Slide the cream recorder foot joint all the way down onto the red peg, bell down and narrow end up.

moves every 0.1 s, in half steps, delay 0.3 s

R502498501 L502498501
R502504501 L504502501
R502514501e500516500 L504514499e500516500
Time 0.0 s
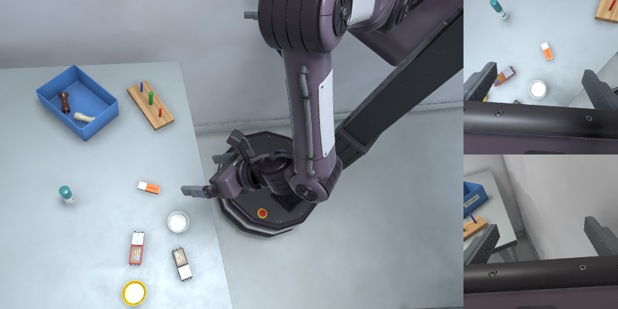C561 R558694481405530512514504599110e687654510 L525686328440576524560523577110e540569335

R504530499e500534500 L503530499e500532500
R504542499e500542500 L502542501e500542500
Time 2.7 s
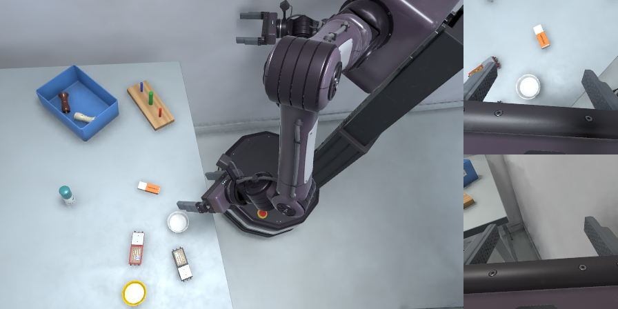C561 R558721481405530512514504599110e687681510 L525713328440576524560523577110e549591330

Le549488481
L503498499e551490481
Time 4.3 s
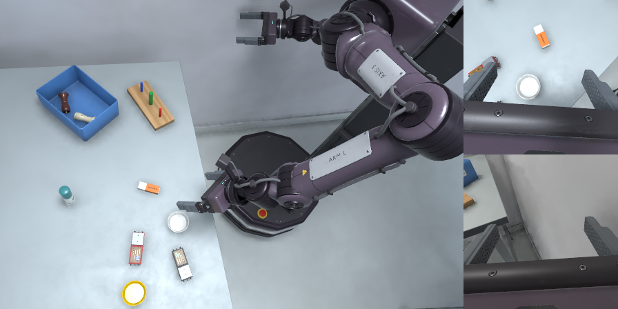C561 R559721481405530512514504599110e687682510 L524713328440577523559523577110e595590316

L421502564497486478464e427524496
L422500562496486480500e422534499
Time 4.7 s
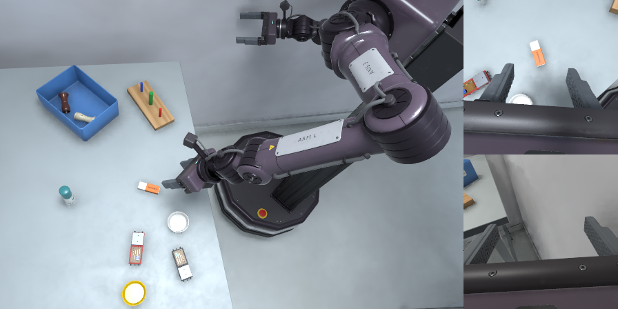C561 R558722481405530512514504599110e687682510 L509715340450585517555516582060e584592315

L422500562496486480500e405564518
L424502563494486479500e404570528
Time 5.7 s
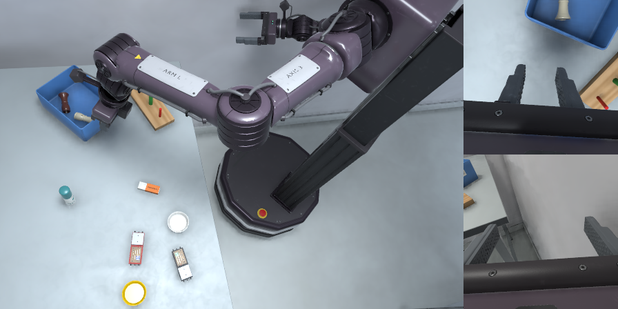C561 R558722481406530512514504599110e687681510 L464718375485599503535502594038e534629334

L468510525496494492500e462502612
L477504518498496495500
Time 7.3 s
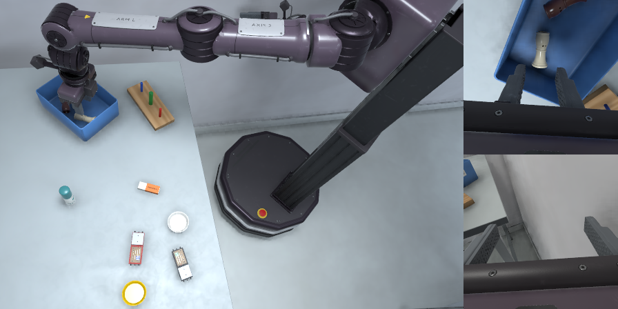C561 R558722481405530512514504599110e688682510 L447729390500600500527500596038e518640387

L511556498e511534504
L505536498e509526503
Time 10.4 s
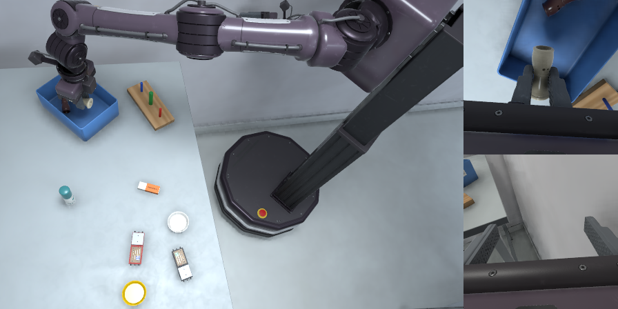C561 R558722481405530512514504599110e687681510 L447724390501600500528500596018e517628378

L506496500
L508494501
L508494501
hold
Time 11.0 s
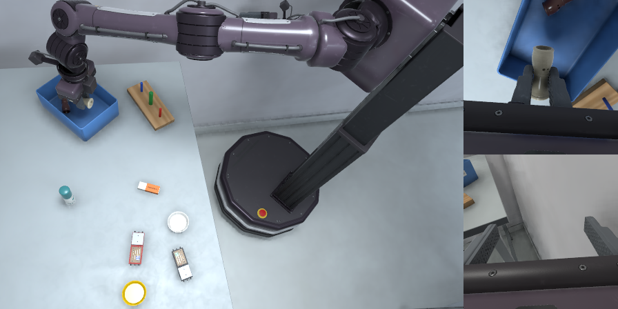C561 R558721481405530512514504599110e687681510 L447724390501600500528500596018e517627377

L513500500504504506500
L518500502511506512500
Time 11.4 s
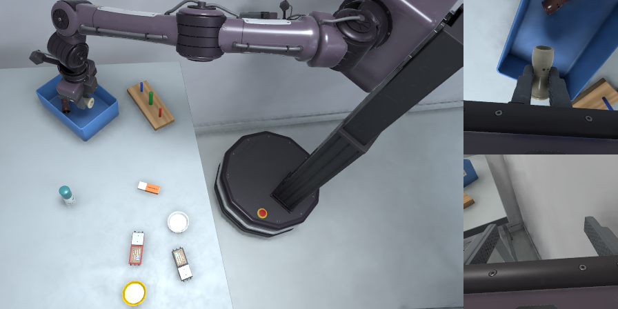C561 R558722481405530512514504599110e687681510 L448724390501600500528500596018e517627375

L537496510524512527500
L535496514524514527500
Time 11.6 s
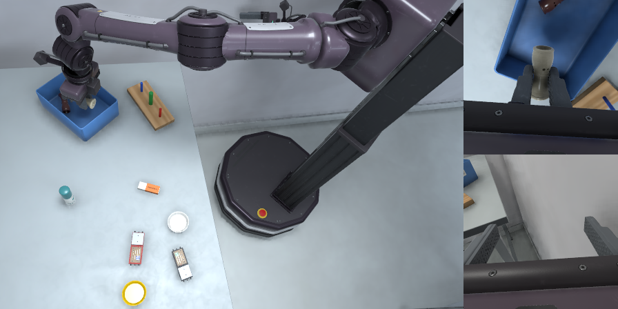C561 R558722481405530512514504599110e687681510 L449724390497600503530498595018e518625366

R501500503 L535496514523514527500
L536496512523514527500
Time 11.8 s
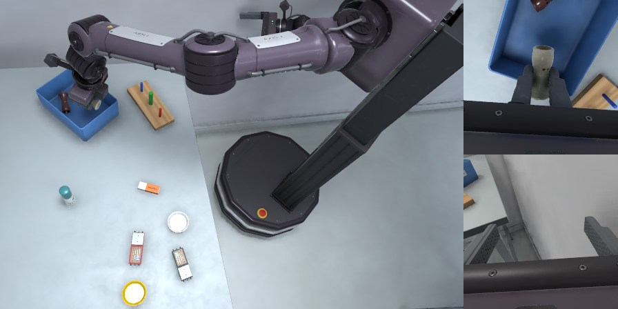C561 R558721481405530512514504599110e687681510 L453724391488599512535493593018e523624352

L539496511523514525500
L539494509525514525500
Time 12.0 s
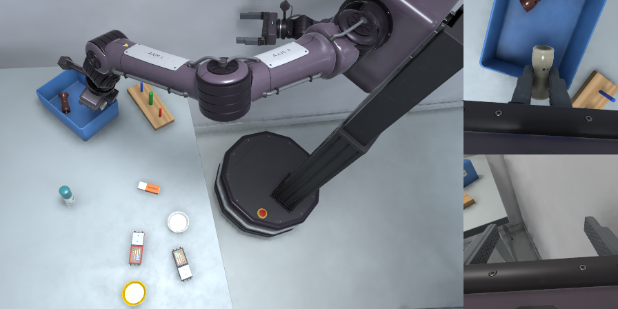C561 R559721481405530512514504599110e688681510 L456724392479595522541488590018e529624341

L537494508524514527500
L537494510523514527500
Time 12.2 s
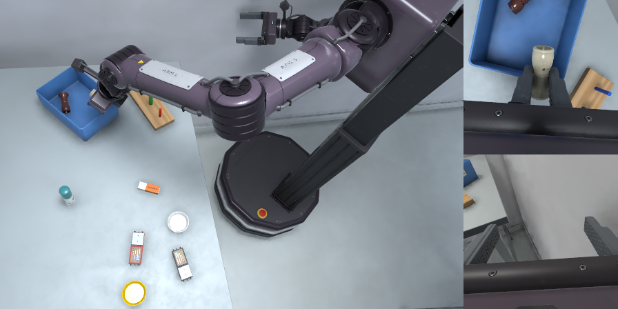C561 R558722481405530512514504599110e687681510 L460724394470590531547486587018e535625333

L539494511523514527500
L539494509524512527500
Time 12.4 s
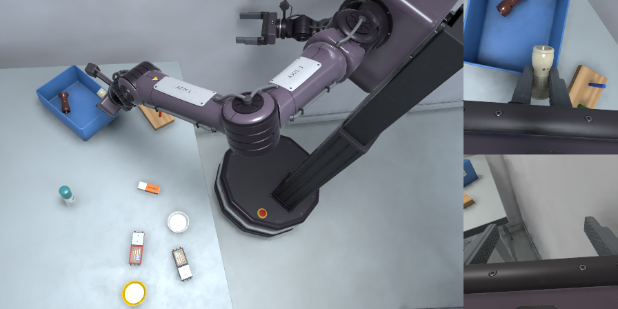C561 R558722481405530512514504599110e687681510 L464723395464584541553483583018e541626327

L539494509525512525500e506490494
L537492508523514527500e490490505
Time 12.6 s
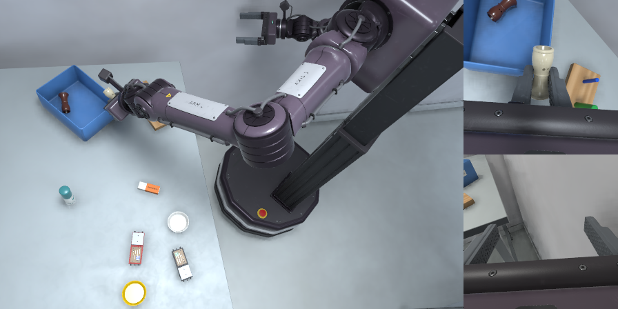C561 R558721481405530512514504599110e687681510 L468723396458576550559481578018e546626323

L539494509523514527500e478498514
L539496509524514527500e467510523
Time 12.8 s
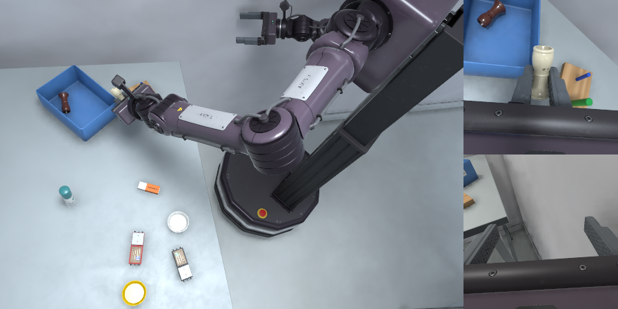C561 R558722481405530512514504599110e687681510 L472723397454567558565481574018e549626321

L539496509524514527500
L541496510524514527500
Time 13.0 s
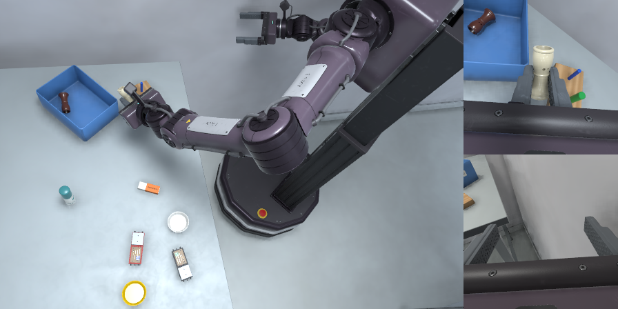C561 R558721481405530512514504599110e687681510 L476722397451557566570481569018e549624321

Re498502499 L541496510524514527500e457552545
L541498510524514527500e469568542
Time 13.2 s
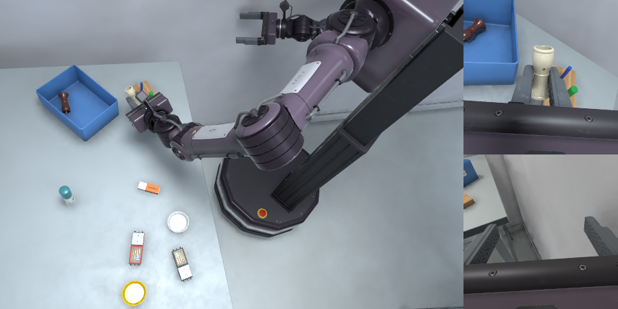C561 R558722481405530512514504599110e687681510 L480722398449545573576483563018e546625323

L550504509526514530500e479588542
L549504510526514528500e493594538
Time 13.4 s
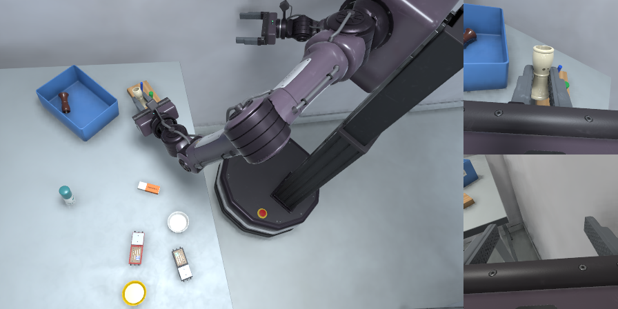C561 R558722481405530512514504599110e687681510 L485722399449534579580485558018e541628327

L537504510522512522500e515580518
L528504510516508516500e533564496
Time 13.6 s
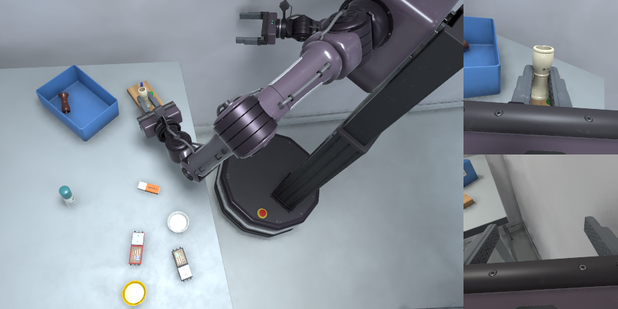C561 R558722481405530512514504599110e687681510 L488722400451522584585489552018e538634331

L527504503512506515500e542552487
L523504501511506512500e539546490
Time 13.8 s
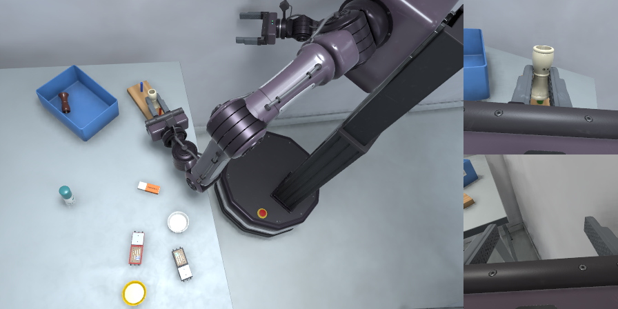C561 R558722481405530512514504599110e687681510 L494722401454509588588493547018e537644335

L515504499508504509500e532534494
hold
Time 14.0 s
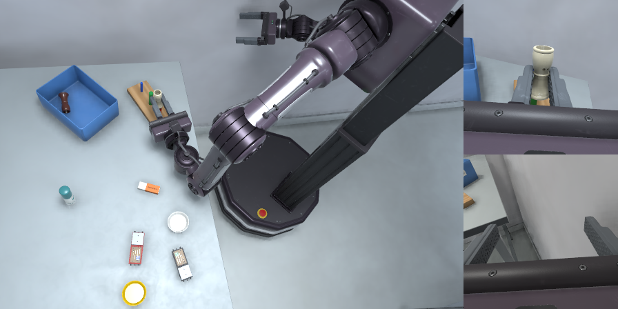C561 R558722481405530512514504599110e687681510 L496723402457500590590496543018e540651335

hold
L502498501
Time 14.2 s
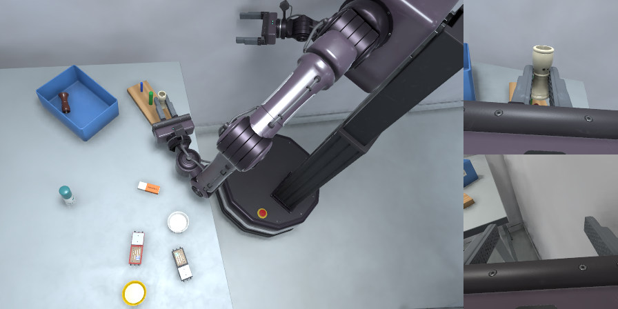C561 R558722481405530512514504599110e687682510 L499723402459494591591498541018e545656334

hold
L503500499500500500509
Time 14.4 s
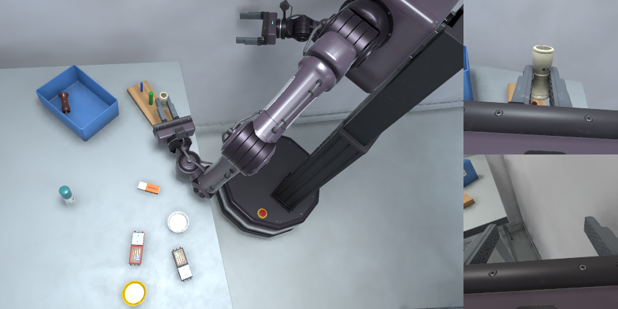C561 R558721481405530512514504599110e687681510 L500724401460492591592499540018e547658333

L500504500498500499500
L499506502496500499500
L497508501496500499500e506498496
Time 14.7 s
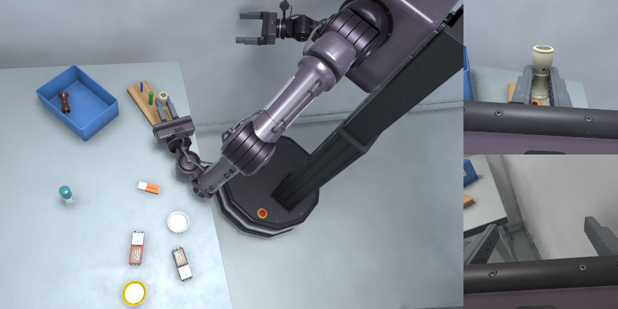C561 R558722481405530512514504599110e687681510 L499724401460492591592499540018e547658333

L497508501496500501509e508502494
L500510500e507504498
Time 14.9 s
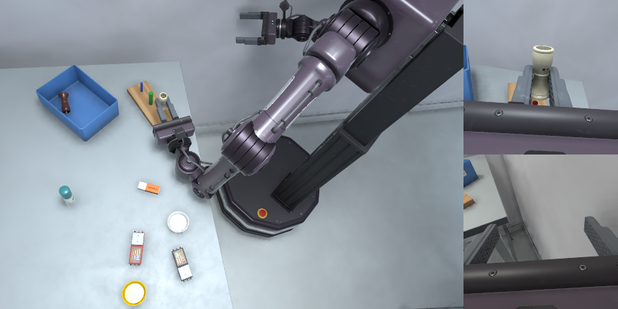C561 R558722481405530512514504599110e687681510 L499724401460493591592499540019e547659333

L502508501498500499500e506506500
L502508501e506508502
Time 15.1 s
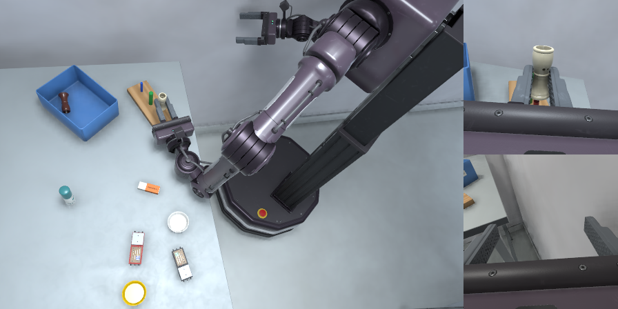C561 R558722481405530512514504599110e687681510 L499725402460495591592499540019e547658333

L503510499498500499500e506508500
L502510501498500499500e507504498
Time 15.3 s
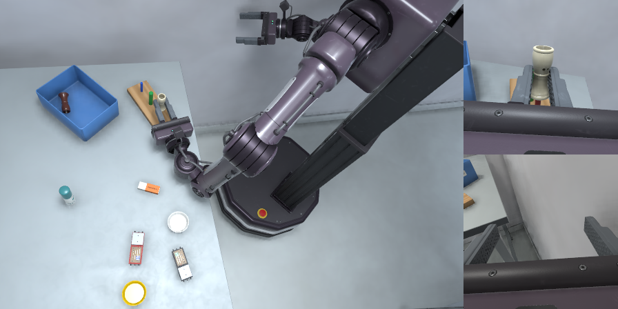C561 R558722481405530512514504599110e687682510 L498727402460496591592500540019e548659333

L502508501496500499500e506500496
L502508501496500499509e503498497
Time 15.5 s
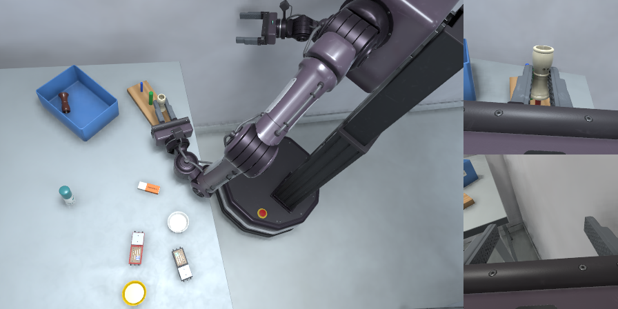C561 R558721481405530512514504599110e687681510 L498728402460496592592500540019e549660333

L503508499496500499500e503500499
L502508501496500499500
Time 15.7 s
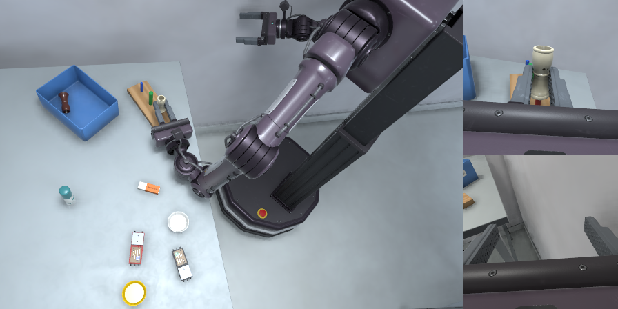C561 R558722481405530512514504599110e687682510 L498729402460497592592500540019e550661333

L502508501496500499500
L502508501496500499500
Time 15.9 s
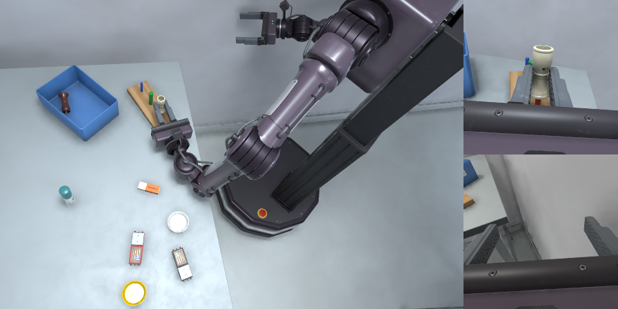C561 R558722481405530512514504599110e687682510 L498730402460499592592500540019e550660332

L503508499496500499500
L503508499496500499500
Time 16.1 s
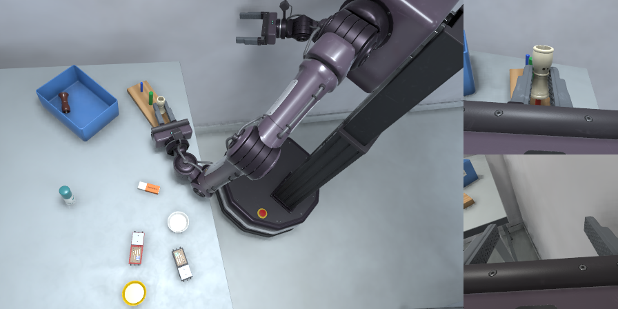C561 R558721481405530512514504599110e687681510 L498731402460500592592500540019e550660332

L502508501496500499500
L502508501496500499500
